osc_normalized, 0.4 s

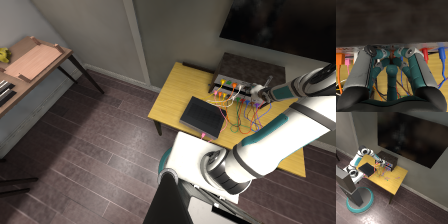R 672 -189 955, 66 -4 -75, -64 -56 -53, 19, tips 0 -22 145, 21 -7 146, 7 6 143, 12 -17 93, -12 -5 145. Base. Camera -3 208 1637, 39 16 -91, 37 -93 0

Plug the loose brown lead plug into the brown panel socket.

[0.000, 0.000, 0.000, 0.000, 0.000, 0.000, 0.71, 0.000, 0.031, 0.008, -0.021, 0.022, -0.011, 0.099, 0.091, 0.054, 0.000, 0.000, 0.000, -0.143, -0.049, 0.062, 0.000, 0.000, 0.000]
